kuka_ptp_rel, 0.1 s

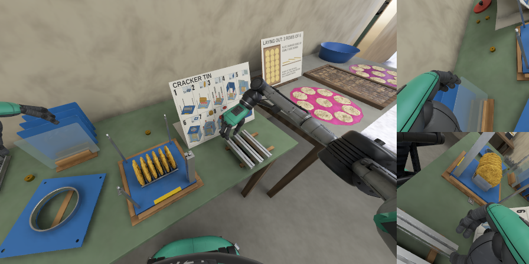R joints 59 36 -49 65 94 -95 -93, 514 -206 79, -1 1 -100, -39 92 1, 31, tips 15 24 125, 24 70 125, 6 70 125, -10 40 66, -22 39 59. L joints 68 95 -63 101 109 -56 -30, 457 442 223, 0 0 -100, -86 51 0, 96, tips 15 18 120, 21 -111 121, 4 -112 122, -12 -113 118, -28 -110 98. Torso joints 273. Base. Head -7 42. Camera 124 -10 545, 67 -9 -74, -12 -99 1

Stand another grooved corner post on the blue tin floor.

R: PTP_REL {A1 0.02, A2 -0.04, A3 -0.01, A4 -0.16, A5 -0.02, A6 -0.01, A7 -0.11}
R: GRIP(31.1)
L: PTP_REL {A1 -0.01, A2 -0.06, A3 0.00, A4 -0.07, A5 -0.01, A6 -0.02, A7 -0.01}
